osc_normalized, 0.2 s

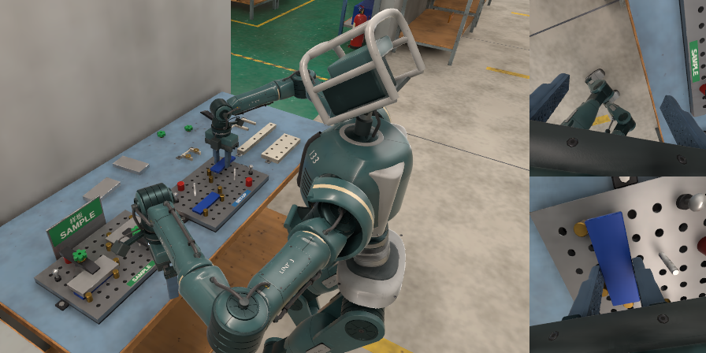R 496 -264 68, -1 0 -100, -98 21 1, 35. L 374 350 194, 0 0 -100, 72 -70 0, 110. Base. Camera -1 888 941, 22 -77 -60, -95 -31 5

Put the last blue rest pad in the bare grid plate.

[-0.001, 0.004, -0.050, 0.000, 0.000, 0.000, 1.00, 0.000, 0.000, 0.000, 0.000, 0.000, 0.000, -1.00, 0.000, 0.000, 0.000]
